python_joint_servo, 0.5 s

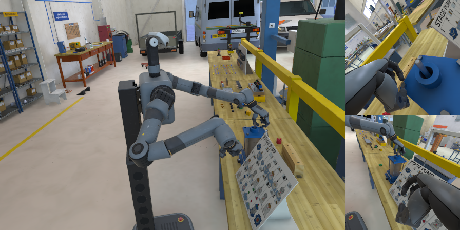R joints -36 48 41 131 100 -81 -12, 330 -381 283, -17 38 -91, 91 42 1, 11, tips 17 28 107, 26 65 108, 6 44 75, -13 40 67. L joints 59 29 -60 79 55 -50 15, 675 -36 225, 4 -4 -100, -71 70 -6, 10, tips 17 -28 107, 26 -64 108, 6 -44 75, -13 -40 66. Torso joints 803. Base. Camera -33 -1383 933, 11 92 -38, 99 -15 -7
right.servo_j([-0.627, 0.841, 0.707, 2.286, 1.737, -1.416, -0.216])
right.gripper.move(0.011)
right.move_thumb(0.017, 0.028, 0.107)
right.move_index(0.026, 0.065, 0.108)
right.move_middle(0.006, 0.044, 0.075)
right.move_ring(-0.013, 0.040, 0.067)
left.servo_j([1.030, 0.500, -1.044, 1.384, 0.955, -0.879, 0.269])
left.gripper.move(0.010)
left.move_thumb(0.017, -0.028, 0.107)
left.move_index(0.026, -0.064, 0.108)
left.move_middle(0.006, -0.044, 0.075)
left.move_ring(-0.013, -0.040, 0.066)
torso.move(0.803)
base.move(0.000, 0.000, 0.000)

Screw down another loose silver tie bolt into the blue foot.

right.servo_j([-0.626, 0.842, 0.705, 2.288, 1.735, -1.414, -0.214])
right.move_thumb(0.018, 0.027, 0.107)
right.move_index(0.025, 0.065, 0.108)
right.move_middle(0.006, 0.044, 0.074)
left.servo_j([0.971, 0.417, -1.050, 1.416, 0.496, -1.088, 0.913])
left.gripper.move(0.001)
left.move_thumb(0.017, -0.033, 0.107)
left.move_index(0.025, -0.057, 0.108)
